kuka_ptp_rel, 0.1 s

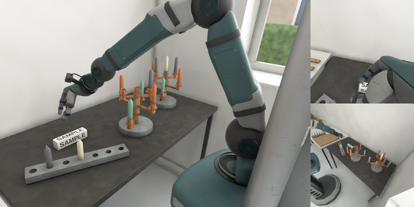R joints -29 19 110 6 41, 568 321 988, 2 46 -89, 100 -5 -1, 18, tips 15 24 124, 16 70 126, 6 43 74. Torso joints 570. Base. Camera -144 509 1342, 69 -60 -40, -63 -77 7

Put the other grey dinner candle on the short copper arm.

PTP_REL {A1 -0.97, A2 1.89, A3 -0.18, A4 -1.72, A5 0.26}
GRIP(18.3)
